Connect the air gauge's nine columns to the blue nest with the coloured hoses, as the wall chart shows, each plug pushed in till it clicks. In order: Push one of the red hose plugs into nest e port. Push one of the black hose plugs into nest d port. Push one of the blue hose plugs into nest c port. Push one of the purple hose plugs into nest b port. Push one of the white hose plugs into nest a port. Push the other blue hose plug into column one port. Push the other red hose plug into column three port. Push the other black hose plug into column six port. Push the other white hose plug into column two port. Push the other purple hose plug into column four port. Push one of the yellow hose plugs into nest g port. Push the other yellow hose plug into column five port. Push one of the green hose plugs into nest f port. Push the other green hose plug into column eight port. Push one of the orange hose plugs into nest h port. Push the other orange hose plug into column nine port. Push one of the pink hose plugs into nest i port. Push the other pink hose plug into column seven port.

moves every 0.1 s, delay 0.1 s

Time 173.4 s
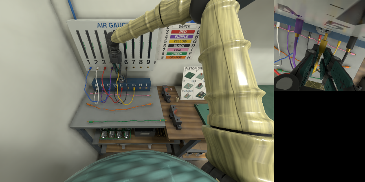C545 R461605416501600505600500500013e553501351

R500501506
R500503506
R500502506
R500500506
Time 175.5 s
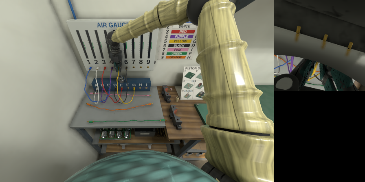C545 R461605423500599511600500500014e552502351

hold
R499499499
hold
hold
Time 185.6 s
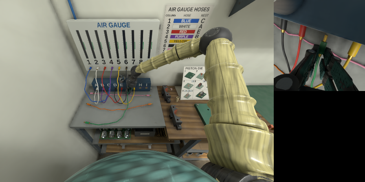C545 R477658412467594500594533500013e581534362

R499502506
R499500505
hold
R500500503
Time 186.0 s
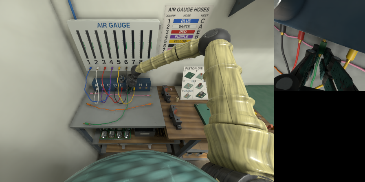C545 R477659414467594500594533500013e581536363

hold
hold
R500500507
R500500511
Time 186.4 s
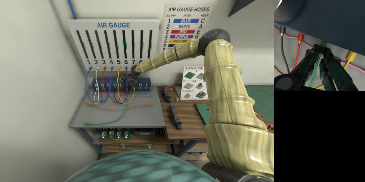C545 R477659414467594500594533500013e581536363

R500500513
R500500513
R500500512
hold
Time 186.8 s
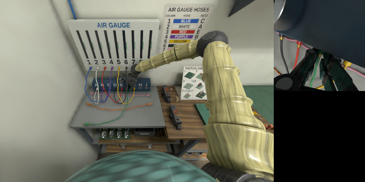C545 R477659417467595499595533500013e580538364

R500500506
R500500504
R500500503
hold
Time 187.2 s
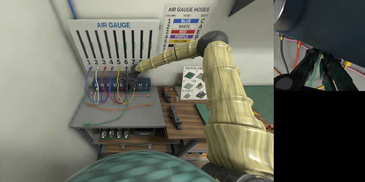C545 R477659417467594499594533500013e581538364

hold
R500500501
R500500498501501500514
hold
hold
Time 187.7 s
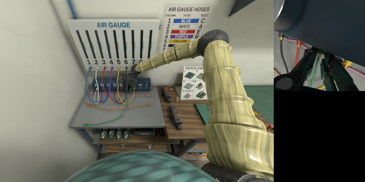C545 R477659416467594500594533499026e581537363

hold
hold
hold
R505483491e512489493
R511465484e522477486
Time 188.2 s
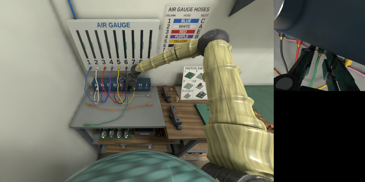C545 R477659416467594500594533499028e580536363

R515453484500499500500e525473483
R515450488e525474482
R515448494e526475480
R515447496e523477480
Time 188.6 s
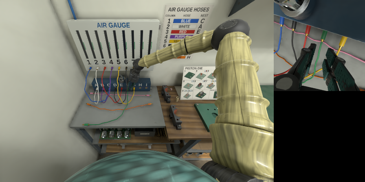C545 R482641411467594501594533500028e590526356

R515446496e522478480
R515445496e521480480
R515445497e520481480
R515446497e518482480
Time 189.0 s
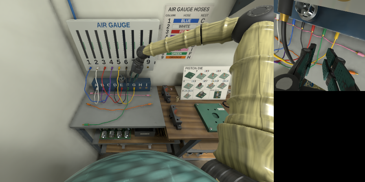C545 R489618409467594500594533500028e600516347

R511446494499498499500e515483482
R506449491499495499504
R493461484500489498500
R480475477500484496506
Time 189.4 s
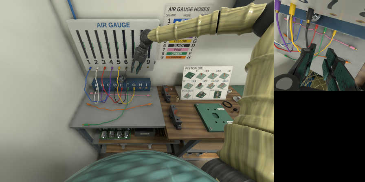C545 R494595406467594499594533503028e606508339

R472488475500482495500
R469496475501481496503e476496510
R469500475501481496500e476499511
R471500475501482496503e474498510
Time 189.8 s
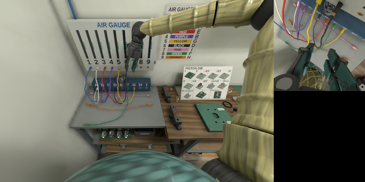C545 R484589397474596493592527527037e599504341

R470500475501482497500
R469500474501481497500
R469500474502481497500
R469500475502482497505e471496508
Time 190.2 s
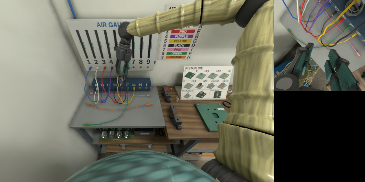C545 R471588386482598488583522552040e587502344

R470500475502482497500e471498508
R470500476503482497500e470497506
R469499475503482498503e470497504
R469499475503482498505e469497504
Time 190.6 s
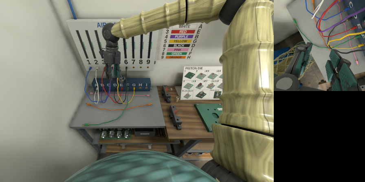C545 R457589376490599488566516573045e574501347

R470501475503482498500
R469504475503481498503
R468507474503481499500
R467511473503482499500e465503504
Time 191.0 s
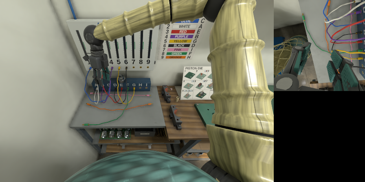C545 R444589365496599491544510589053e560499349

R466519473504483499500e463507506
R466528473503484500500
R468536475503486500500
R472541477502489500503e462514505
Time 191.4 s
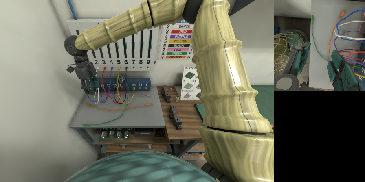C545 R429597354499600495519505598053e544501351

R476544479502491500500e465519507
R478547482502493501500e466520506
R479548483501494501500e464520504
R479549482501494500500e465522504
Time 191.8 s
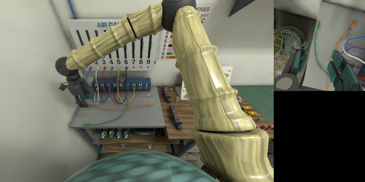C545 R418616345500600498505502600056e527508353

R482549484501495500500e467524504
R486550489501497501500e471524503
R491550494501498501500e476525504
R496548496e481525505
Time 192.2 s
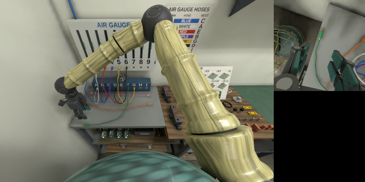C545 R410637338501600499497501600056e513518355

R498536498e488518504
R500522500
R501509500
hold
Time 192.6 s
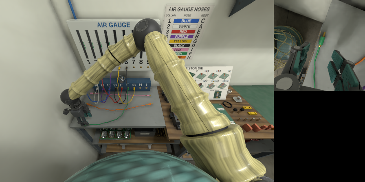C545 R409653337501600499496501600056e506527356

R500500500
hold
R500500500
hold
R500506500500500501482
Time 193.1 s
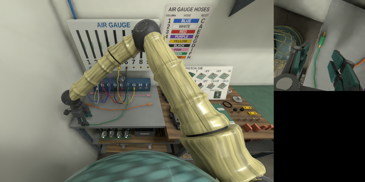C545 R409654337500600500496500600056e506527356

R500517500500501501500
R500525499500502501474e494514503
R500525500500502502500e496515504
R501523500500501502497e496513503
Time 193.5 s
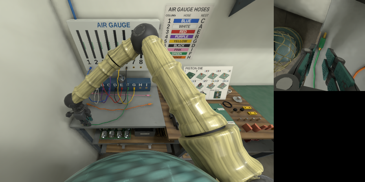C545 R409661337499600499498501600025e504530357

R501519500e494511501
R500514499e495509501
hold
hold
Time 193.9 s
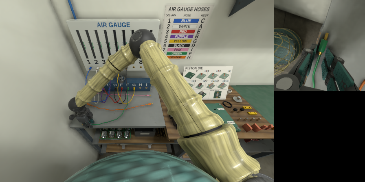C545 R409669337498600499499500600024e502535358

hold
R500500500500501500476
R500500500
hold
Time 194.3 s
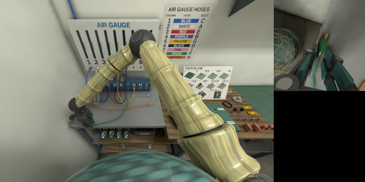C545 R409669337498600500499500600014e502535358

hold
hold
hold
R501484500500501500500
R504469501500503500500e513479498
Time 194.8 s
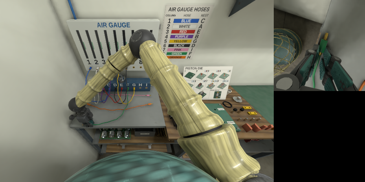C545 R409668337498600499500501600013e502535358

R512464504500509500500e520474498
R520470507500515500500e523474498
R523474509500518500500e524474497
R524476509500519499500e524476497
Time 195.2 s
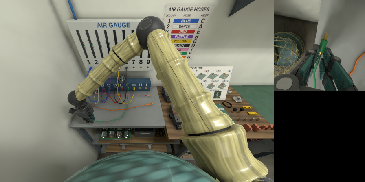C545 R415654339497600501516500599013e509525357

R525477507499519499500
R526477508499519499500
R528477509500519499500
R530476509500519500500e529475492
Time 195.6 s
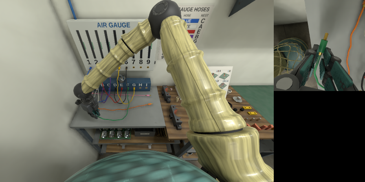C545 R426644342498600501543500590013e520514355

R533475509500519500500e535476492
R536474509500519500500e537475491
R540473509500519500500e540474488
R544473509500519500500e544474486
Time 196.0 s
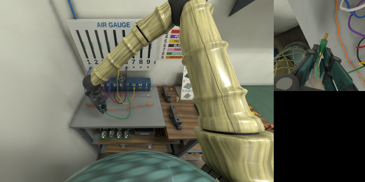C545 R441633346497600502567501574013e535503351

R546473509500518499500e546476484
R547471510500518499500e548476481
R548472510500518500500e549478479
R548472510501518500500e549480477
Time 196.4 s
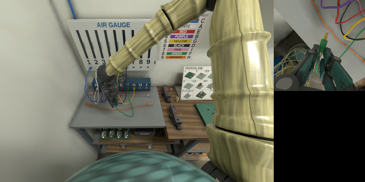C545 R461621350497600503584501554013e555492344

R547473512501518499500e548484476
R546473516500517499500e547487476
R544474523500516499500e545492478
R541476529500515499500e540496482
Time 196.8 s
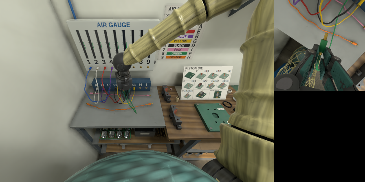C545 R481610356498600504595501530013e577484333

R536480537500513499500e532501487
R531482543501511499500e524503492
R525486548501509499500e517507499
R521489552501508499500e510509504
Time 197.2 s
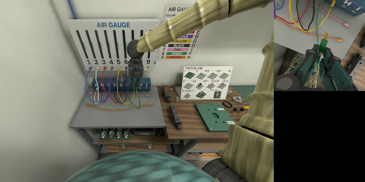C545 R496601372499600505599501512013e592485327

R518491554501506499500e504510508
R516493553501505499500e500511510
R513498551501504499500e496512513
R510505548501503500500e493514516
